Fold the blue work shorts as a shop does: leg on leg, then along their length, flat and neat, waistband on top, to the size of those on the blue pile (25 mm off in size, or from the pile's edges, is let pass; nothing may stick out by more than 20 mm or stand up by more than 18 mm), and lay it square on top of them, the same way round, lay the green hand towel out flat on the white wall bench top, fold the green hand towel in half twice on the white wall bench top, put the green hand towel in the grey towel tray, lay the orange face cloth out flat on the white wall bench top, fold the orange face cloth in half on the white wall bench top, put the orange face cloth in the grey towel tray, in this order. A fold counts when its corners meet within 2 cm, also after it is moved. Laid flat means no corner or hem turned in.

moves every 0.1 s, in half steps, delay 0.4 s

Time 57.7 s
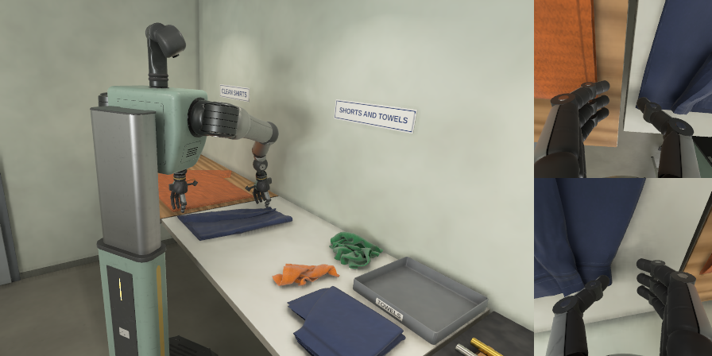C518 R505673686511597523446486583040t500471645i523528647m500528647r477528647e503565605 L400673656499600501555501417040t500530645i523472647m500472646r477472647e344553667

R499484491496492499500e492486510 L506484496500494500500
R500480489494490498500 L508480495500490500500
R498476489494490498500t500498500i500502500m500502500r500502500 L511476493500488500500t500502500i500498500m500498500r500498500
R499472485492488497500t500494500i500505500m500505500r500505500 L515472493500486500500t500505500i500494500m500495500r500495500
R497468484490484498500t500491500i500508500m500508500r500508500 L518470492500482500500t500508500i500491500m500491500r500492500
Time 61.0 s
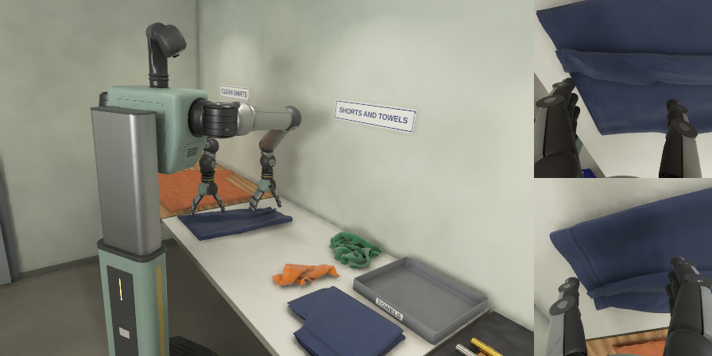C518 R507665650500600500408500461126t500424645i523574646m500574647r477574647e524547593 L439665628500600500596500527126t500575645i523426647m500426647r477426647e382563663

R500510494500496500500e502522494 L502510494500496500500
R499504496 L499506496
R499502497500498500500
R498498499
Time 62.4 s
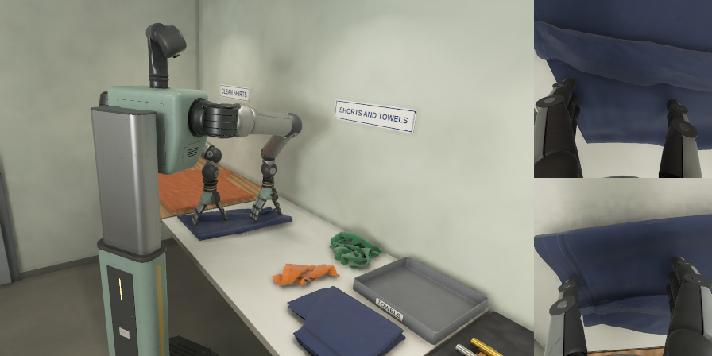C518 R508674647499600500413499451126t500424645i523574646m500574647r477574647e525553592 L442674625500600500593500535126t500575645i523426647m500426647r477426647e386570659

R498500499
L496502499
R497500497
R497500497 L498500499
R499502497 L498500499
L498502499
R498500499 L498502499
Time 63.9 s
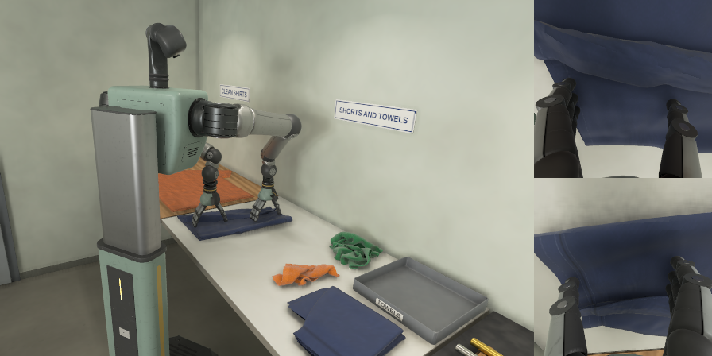C518 R508675647500600500413499451126t500424645i523574646m500574647r477574647e524554592 L442675625500600500593500536126t500575645i523426647m500426647r477426647e386571659

R498500499
R497500501 L497500501
R496502501501502498500 L497502503
R495504502 L495504502
R494504504 L494504504501498498500
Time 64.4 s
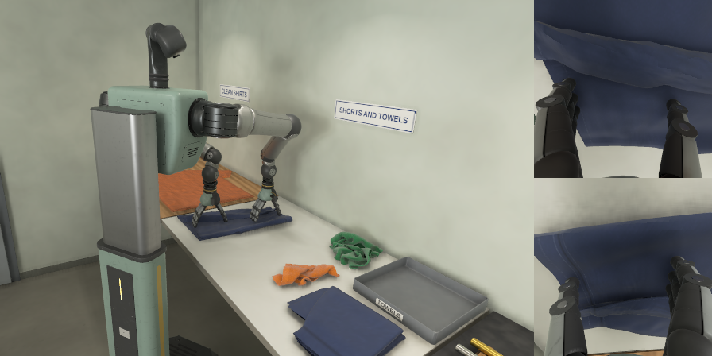C518 R508675647500600500413499451126t500424645i523574646m500574647r477574647e524555592 L442675625500600500593500536126t500575645i523426647m500426647r477426647e386571659

R493502508 L493502508
R490500509 L490500509
R490498511500502500500 L490500509
R490498511 L490500511
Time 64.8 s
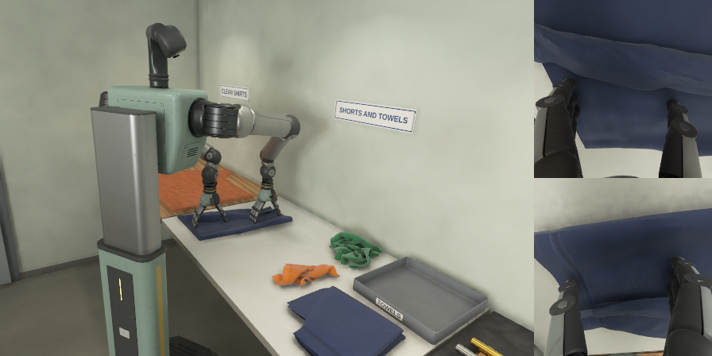C518 R508676648500600500413500452126t500424645i523574646m500574647r477574647e524555593 L441676625500600500593500536126t500575645i523426647m500426647r477426647e386571659

R490498511502502501500 L489498513
R490498511502504501500 L489498513500498500500
R489498513 L490500511
R487498512 L489500513
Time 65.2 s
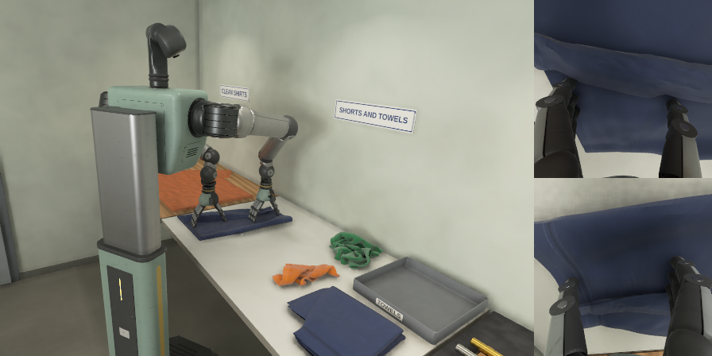C518 R506677650500600500412500452126t500424645i523574646m500574647r477574647e522556594 L440677628501600500593499536126t500575645i523426647m500426647r477426647e383571660

R487498512501502498500 L488498515
R489498513 L488498515
R488498515500502500500 L489500513
R488498515 L487500512
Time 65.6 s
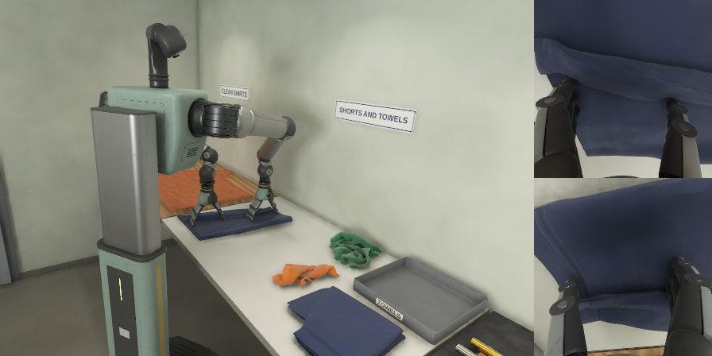C518 R504677653500600501411500454126t500424645i523574646m500574647r477574647e519557596 L438677631500600500593500537126t500575645i523426647m500426647r477426647e380570661

R486498516500502500500 L486498514
R486498516 L488498515500498500500
R486498516500502500500 L488498517
R488498515500504500500 L488498517
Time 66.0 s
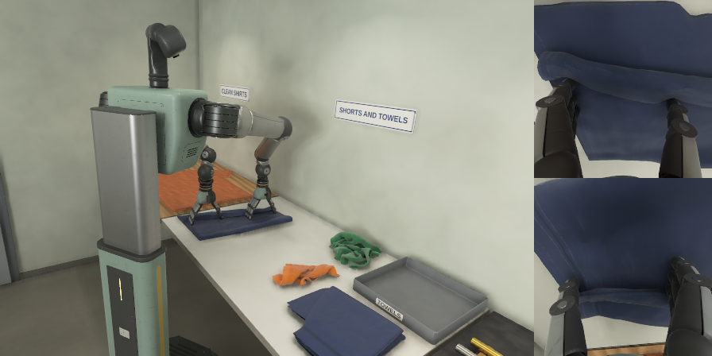C518 R502677657500600500410500455126t500424645i523574646m500574647r477574647e516558599 L435677634500600500593500537126t500575645i523426647m500426647r477426647e378569662

R488498515 L488498515
R488498515 L488500515
R489498513500502500500 L489500513
R490498509 L490498509
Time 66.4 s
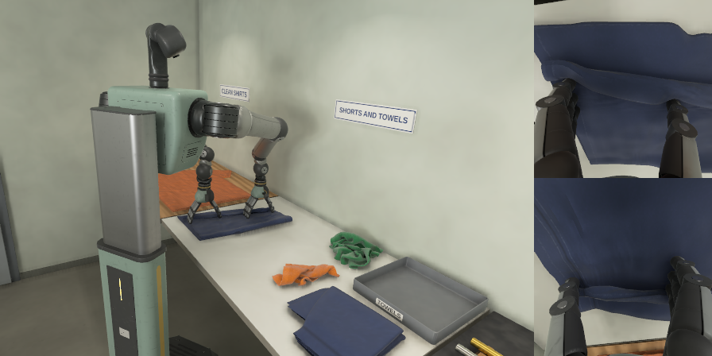C518 R499677660500600500410500457126t500424645i523574646m500574647r477574647e512559601 L433677638500600500592500538126t500575645i523426647m500426647r477426647e374568663

R491498507 L493498508
L496498505
R497498501t500500499 L497500503
hold
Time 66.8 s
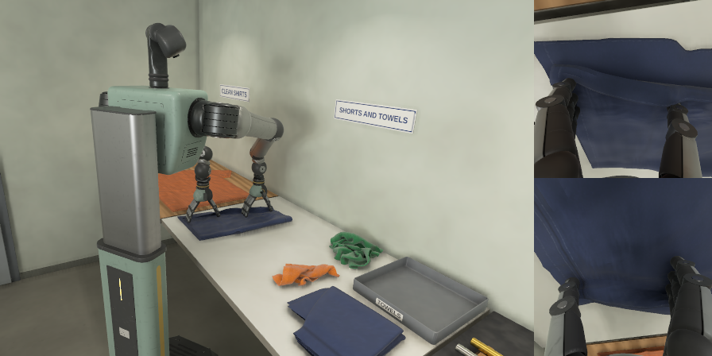C518 R497677664500600500409500458126t500424645i523574646m500574647r477574647e508561604 L431677641500600500592500538126t500575645i523426647m500426647r477426647e371568664

hold
R499498497 L499498497
hold
Li500499500
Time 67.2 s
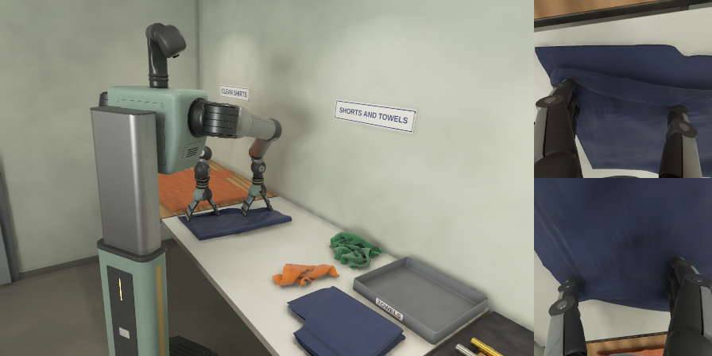C518 R496677665500600500409500458126t500425645i523574646m500574647r477574647e506561605 L430677643500600500592500538126t500575645i523426647m500426647r477426647e370567664

Li500499499
R498498499 L498500499
L497500501
R495498502502502501500 L496498505
R494498504t500500501 L494498506500498500500
R493498508502502501500 L493498508
R492498510502504501500 L490498509
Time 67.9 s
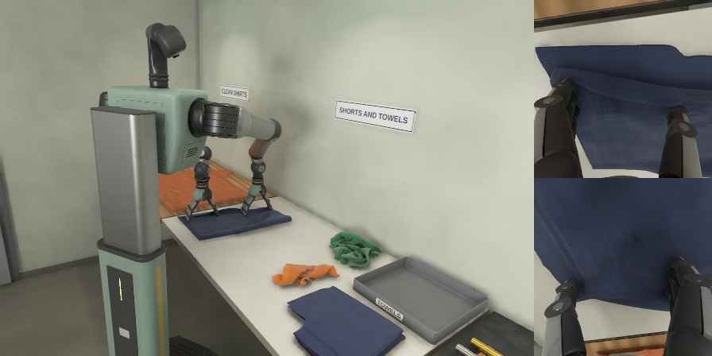C518 R496677666500600500409500458126t500424644i523574646m500574647r477574647e506561605 L430677643500600500592500538126t500575645i523426646m500426647r477426647e370567664

R490498511502504501500 L489498513
R486496514502504501500 L488500515500498500500
R486496516502504501500t500501500 L488500517i500501501
R486498514501504503500 L488498517
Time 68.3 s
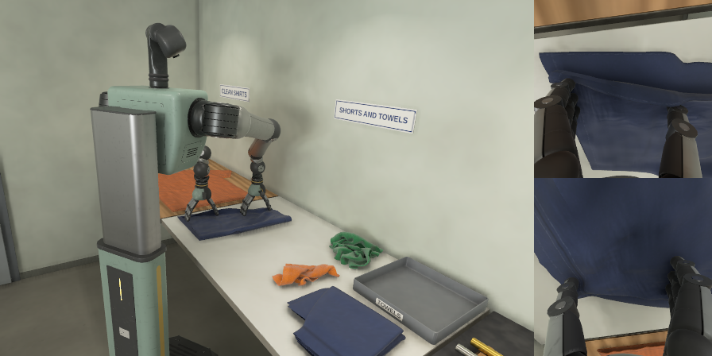C518 R495677667500600501408500460126t500424645i523574646m500574647r477574647e505562605 L429677645500600500592500539126t500575645i523426646m500426647r477426647e369567665

R486498514503504503500 L488498517
R489498513504504501500 L488498515502498501500
R488498515502504501500 L488498517
R488498515502504501500 L488498517501498498500
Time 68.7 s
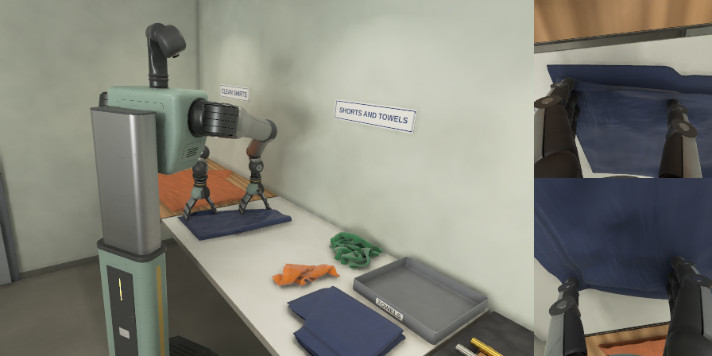C518 R492677671499600502407500463126t500424645i523574646m500574647r477574647e501563607 L426677648500600500592500540126t500575645i523425646m500426647r477426647e366566665

R486498514504504501500 L488498517
R486496514504504501500 L488498515500498500500
R488496515501504503500 L488498515
R489498513501504503500 L488498515500498500500
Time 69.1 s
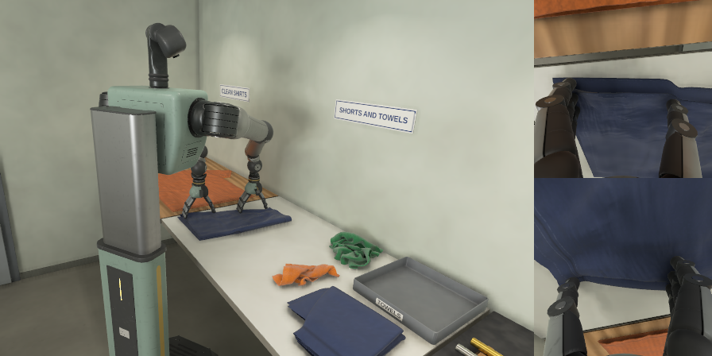C518 R490677675498600504406499466126t500425645i523574646m500574647r477574647e497564608 L424677652500600500591500541126t500575645i523426647m500426647r477426647e363565666

R487498512504504501500 L488498517
R487496512504504501500 L488498517500498500500
R488496515502504501500 L488498515
R489498513502504501500 L488498515502498501500
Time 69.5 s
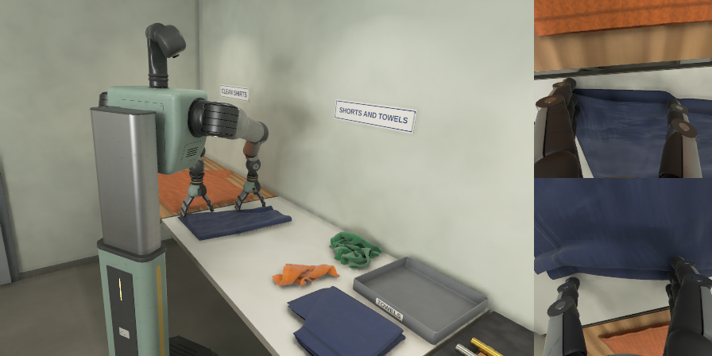C518 R487677679496600505405498469126t500425645i523574646m500574647r477574647e493566610 L421677656500600500591500542126t500575645i523426647m500426647r477426647e360564666

R490498509502504501500 L491498514
R492498505502504501500 L491498512500498500500
R492496504 L493498508
R495496502502502501500 L496498505
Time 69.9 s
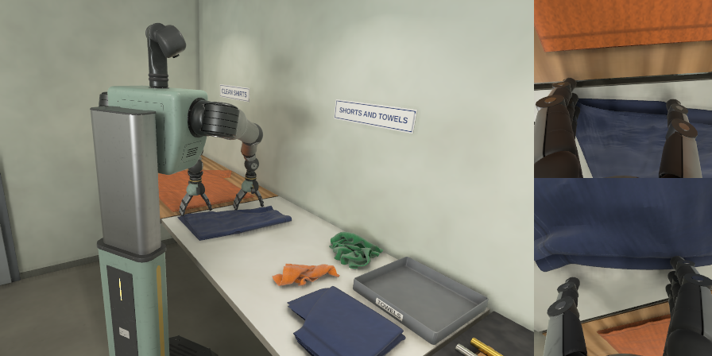C518 R484677684495600507404498472126t500425645i523574646m500574647r477574647e485568611 L418677661500600500590500543126t500575645i523426647m500426647r477426647e357564666

R496496501 L497498501
L498498499
hold
L501498498
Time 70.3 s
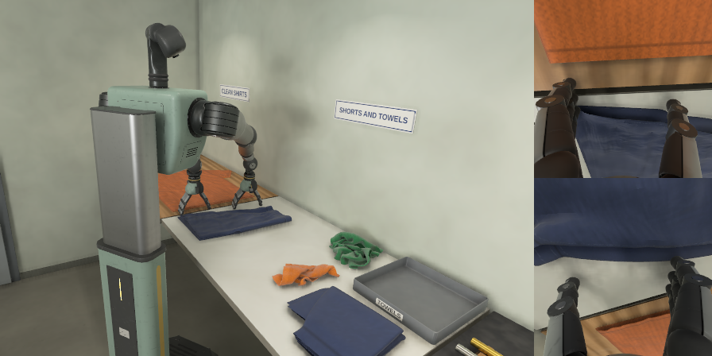C518 R483677686495600508403497474126t500425645i523574646m500574647r477574647e480570612 L417677663500600500590500544126t500575645i523426647m500426647r477426647e355563666

hold
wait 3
L501498496
hold
hold
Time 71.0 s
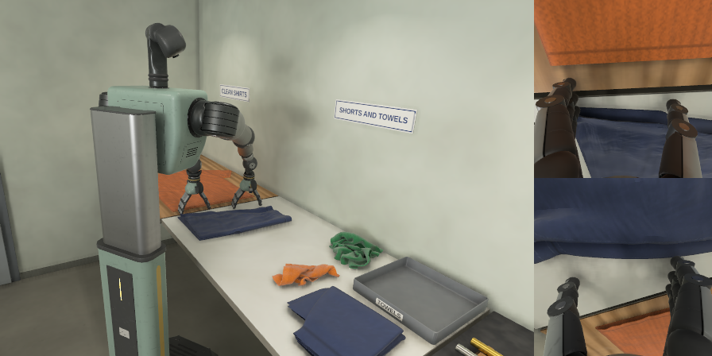C518 R482677686495600508403497474126t500425645i523574646m500574647r477574647e478571612 L416676664500600500590500544126t500575645i523426647m500426647r477426647e355563666

hold
R502494490 L503494499
R500490487500496500500 L504490499500504500500
R502484482500494500500 L506484502500508500500
R501476479500490500500 L507476505500510500500
R504468476500488500500 L512468509502512501500e515474505
R502462471500484500500 L515462512502516501500
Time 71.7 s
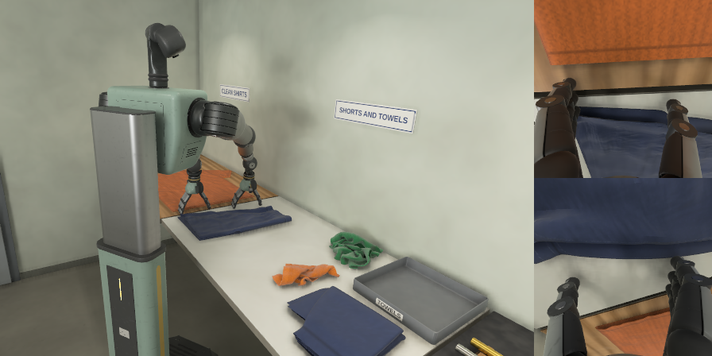C518 R482676686495600508403497474126t500425645i523574646m500574647r477574647e479570612 L417676664500600500590500544126t500575645i523426647m500426647r477426647e355563666

R503460469499482497500 L517460512499520502500
R502460471499480497500 L517462512499520502500
R499462472499474497500 L518464515500524500500
R501466473499470497500 L518466515500528500500
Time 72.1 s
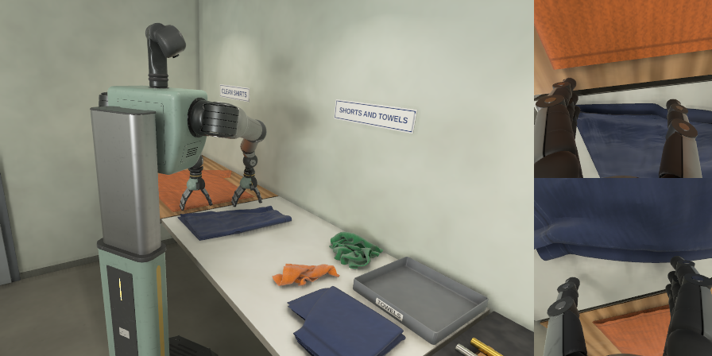C518 R483671683495600508406498466126t500425645i523574646m500574647r477574647e491564611 L418671666500600501593500536126t500575645i523426647m500426647r477426647e356559667

R501470475499468497500 L518468515500530500500
R500468477501466498500 L520468516500530500500
R499468478501466498500 L520468516500530500500
R500470477499464497500e508466495 L522468516500530500500
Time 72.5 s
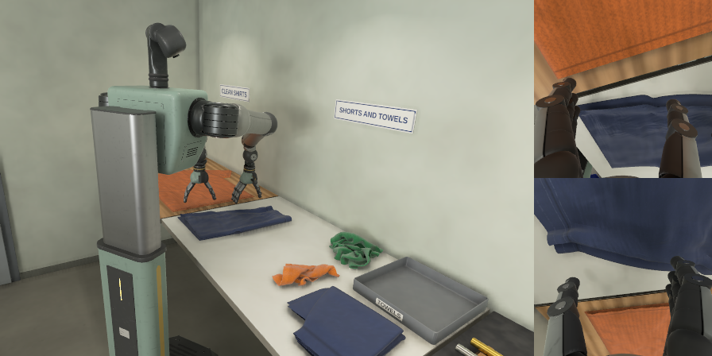C518 R483663677496600507413500450126t500425645i523574646m500574647r477574647e501556608 L422663669500600500598500519126t500575645i523426647m500426647r477426647e359553668

R500472477499464497500e506466496 L520472516500530500500
R499472480499466497500e504472499 L519474518500528500500
R498474482499466497500e504476499 L522476516500530500500
R500476483501466498500e506476496 L522478514502530501500
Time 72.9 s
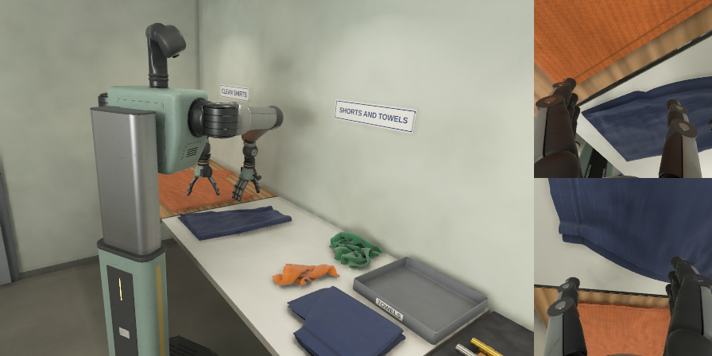C518 R483656672496600506429502429126t500425645i523574646m500574647r477574647e507549606 L427656673500600500600500496126t500575645i523426647m500426647r477426647e362548668

R500480483501468498500e503478497 L522480516502528501500
R499482485501472498500 L521482514500526500500
R498486489501476498500 L516486510500520500500
R497490490498482499500 L512492509500516500500
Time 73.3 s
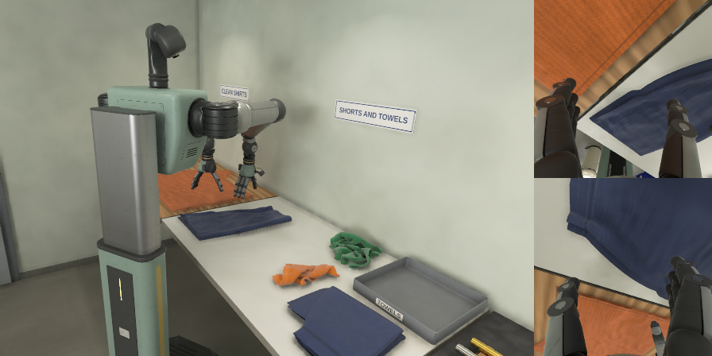C518 R482651668496600505450503413126t500425645i523574646m500574647r477574647e509541605 L431651677500600500596500473126t500575645i523426647m500426647r477426647e367544668

R498494493498488499500 L507496505500510500500
R499496497500492500500 L503496503500506500500
R499496497
hold
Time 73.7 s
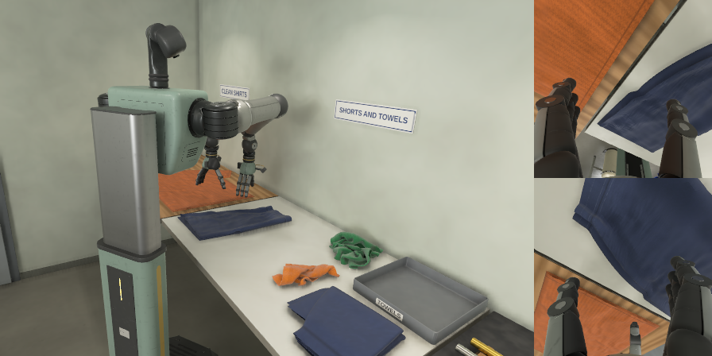C518 R482647666497600505470503405126t500425645i523574646m500574647r477574647e511536604 L436648680500600500589500455126t500575645i523426647m500426647r477426647e372540667

hold
hold
Li500498499r500498499
Li500490496r500491496
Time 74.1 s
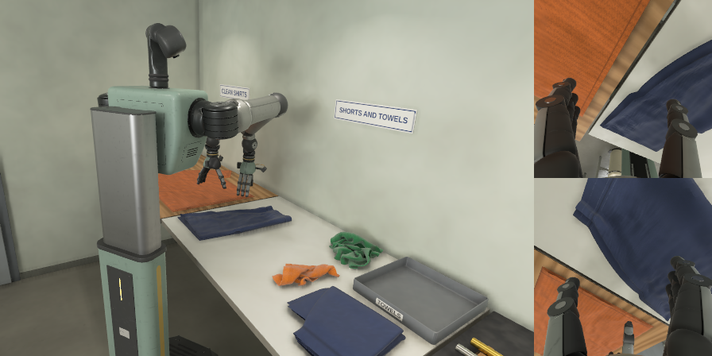C518 R482647665496600504474503404126t500425645i523574646m500574647r477574647e511535604 L436647681500600500588500453126t500575645i523426647m500426647r477426647e373540667

Li500480490r500483491
Li500482490r500481489
Li500486490r500486491
Lr500487491
Li500493495r500491493
Li500494495r500493495
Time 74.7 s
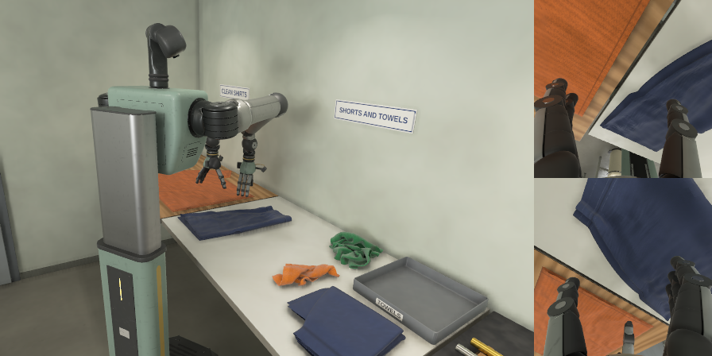C518 R482647665496600504474503404126t500425645i523574646m500574647r477574647e511535604 L436647681500600500588500453126t500575645i523412641m500426647r477415641e373540667

Li500495496
Ri500501500r500502499 Li500496497
Ri500509496r500510496
Ri500517491r500514493 Li500496497
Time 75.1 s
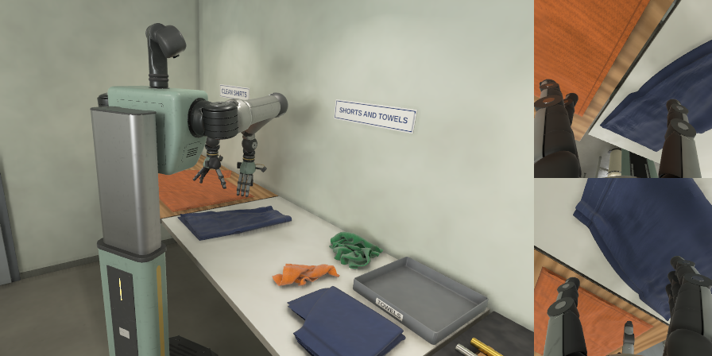C518 R482647665496600504474503404126t500425645i523574646m500574647r477574647e511535604 L436647681500600500588500453126t500575645i523405636m500426647r477399631e373540667

Ri500519489r500523486 Li500496496
Ri500518489r500519487 Li500496496
Ri500514490
Rr500507494 Li500498498
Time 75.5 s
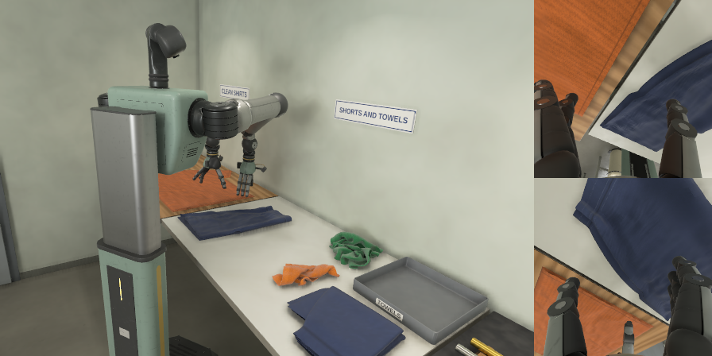C518 R482647665496600504474503404126t500425645i523579644m500574647r477579645e511535604 L436647681500600500588500453126t500575646i523402633m500426647r477398629e373540667

hold
hold
Li500498498 B500500496
B501500484
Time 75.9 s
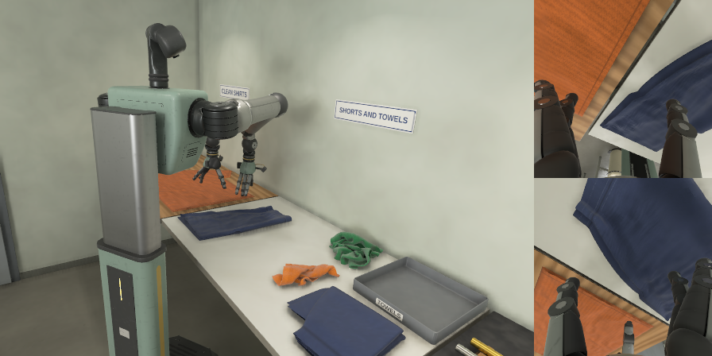C518 R482647665496600504474503404126t500425645i523600631m500574647r477599632e511535604 L436647681500600500588500453126t500575646i523402633m500426647r477397629e373540667

Li500496497 B502501467
B503501451
B503501441
Li500496497 B504501436
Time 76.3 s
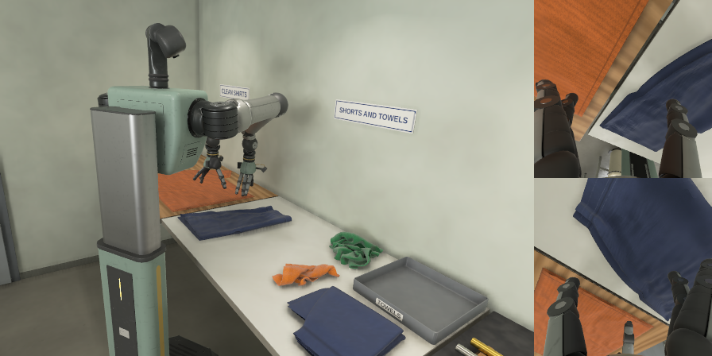C518 R483647665497600504473503404126t500425645i523602630m500574647r477602629e511535603 L438647681500600500588500452126t500575646i523404635m500426647r477397629e373540667

Li500496496 B504501436
Li500497497 B503501441
B502500454
B502500468
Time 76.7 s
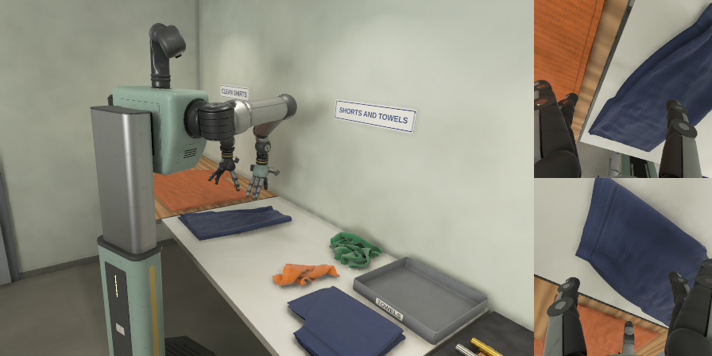C518 R502647652497600505458503409126t500425645i523602629m500574647r477602629e519535589 L459647675500600500579500439126t500575646i523401632m500426647r477397629e391540671

B501500484
hold
hold
hold
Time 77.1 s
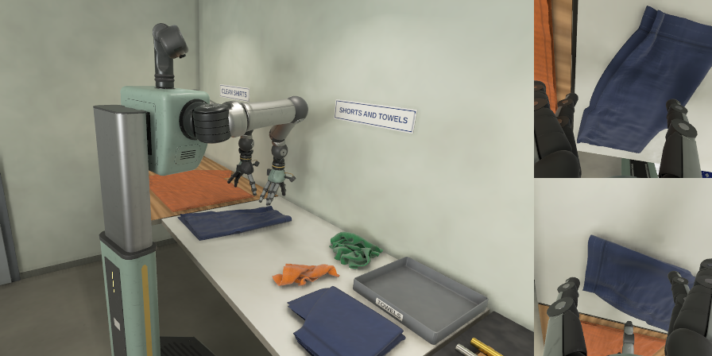C518 R519647635498600505444503417126t500425645i523602629m500574647r477602629e526535569 L481647665500600500568500427126t500575645i523398629m500426647r477397629e414540673

hold
hold
Rt500501500m500499500 L501498498m500501500
R499498497500498500500t500504500m500495500 Lt500496500m500505500
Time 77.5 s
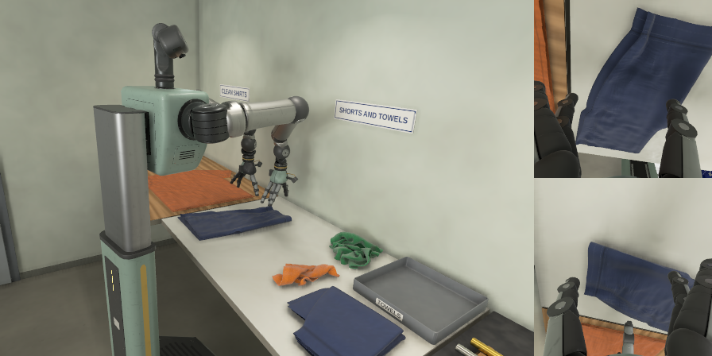C518 R520647634498600505443503418126t500425645i523602629m500574647r477602629e527535566 L483647664500600500567500426126t500575645i523398629m500426647r477397629e418540673

R500498500501494498500t500507500m500492500 L502498501t500493500m500508500
R502498501501492498500t500510500m500490500 L504498501501502498500t500490499m500510499
R503498499501490498500t500510499m500490499 L508500503501502496500t500490499m500510499
R503500499501488496500t500509499m500490499 L509500505503502497500t500491499m500510500
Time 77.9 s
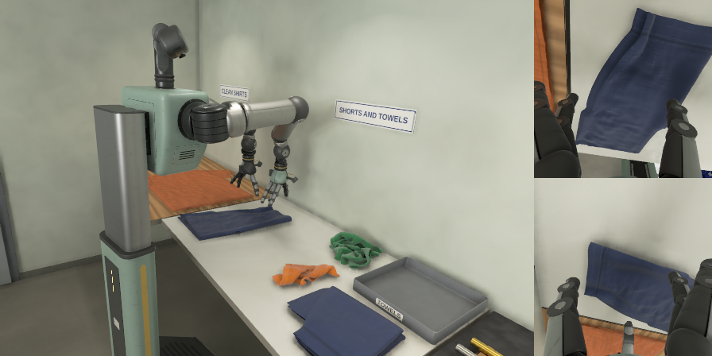C518 R521647634498600505443503418126t500426645i523602629m500573647r477602629e527535566 L483647664500600500567500426126t500575646i523398629m500427647r477397629e418540673

R504500499500486494500t500507499m500490499 L511500506503502497500t500493499m500510500
R506502500500482494500t500506500m500490500 L512500507501504496500t500494499m500511500
R506504502499480496500t500506500m500489500e495508507 L514504507501504496500t500494500m500511500
R506504502499478496500t500507500m500488500e499516504 L516504508504504495500t500493500m500512500
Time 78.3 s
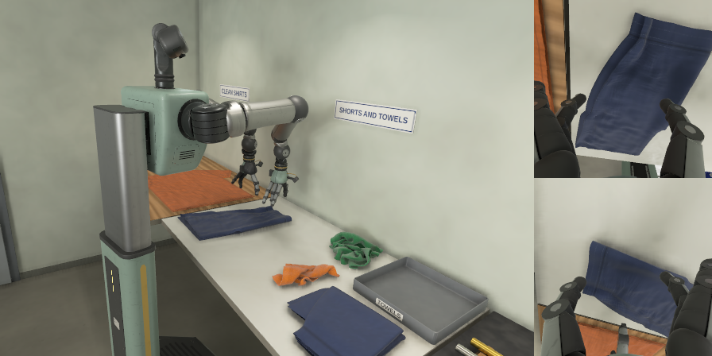C518 R521647634499600506449504414106t500437645i523602629m500561647r477602629e526535566 L485648665501600501566500425107t500564645i523398629m500439646r477397629e418540673

R508506503500478494500t500508500m500488500 L516504508504504495500t500492500m500512500
R510506502503476492500t500509500m500488500 L518506509504504495500t500491500m500512500
R508506503503476492500t500509500m500488500 L518508509502504494500t500491500m500512500
R508506503500476494500t500509500m500488500 L516508508502504494500t500491500m500512500
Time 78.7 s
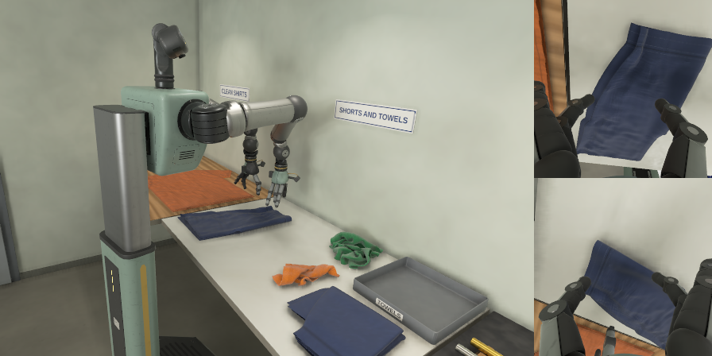C518 R523648635503600506463506407084t500444645i523602629m500546646r477602629e526536568 L488649667505600503564499423085t500556645i523398629m500454647r477397629e420541672

R507508505500476494500t500509500m500489500e495516509 L516508508504504495500t500491500m500511500
R508510503501476492500t500509500m500495500e502520501 L518508509504504495500t500491500m500505500
R508512501500476494500t500509500m500496500e499518504 L518510509504504495500t500491500m500504500
R508512503500476494500t500510500 L516512508504504495500t500490500
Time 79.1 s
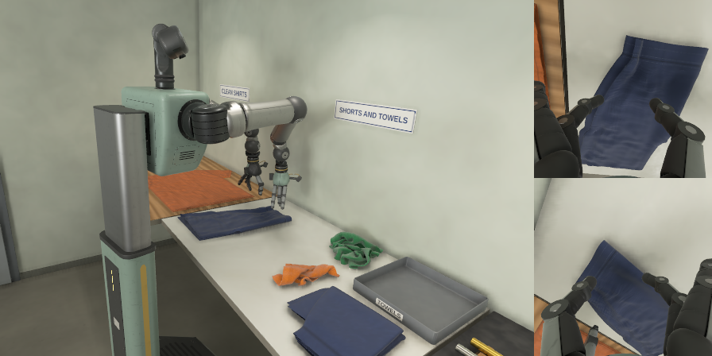C518 R525650636507599508481509402061t500453645i523602629m500532646r477602629e525536569 L493651670508600504562498421061t500547645i523398629m500468647r477397629e421543671

R509510505503476492500t500511500e499516502 L517510506502506494500t500489500
R507512505503474492500t500502499m500496499e503520499 L516510508502506494500t500497499m500505499
R508512503500476494500t500509498i500498502m500484496r500497503e499516504 L516510508505504493500t500491498i500504503m500516495r500504504
R509512503500476494500t500503500i500500499m500500501r500501500e495510507 L518512509505504493500t500498500i500499500m500499500r500499500
